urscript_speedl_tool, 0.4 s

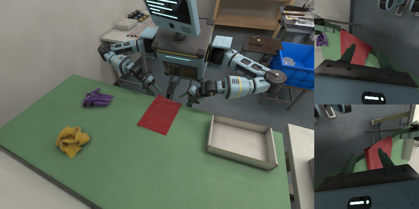R -44 723 788, 62 73 -29, 67 -68 -30, 64. L 147 720 698, -62 73 28, 67 68 -30, 64. Base. Camera 751, -4 73 68, 100 5 0

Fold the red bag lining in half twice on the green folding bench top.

speedl(in_tool([-0.002, -0.002, 0.106, -0.07, 0.00, 0.00]), a=5) # right
rq_move(132) # right
speedl(in_tool([-0.011, 0.012, 0.097, 0.04, 0.00, -0.01]), a=5) # left
rq_move(125) # left
set_base([0.000, 0.000, 0.000])
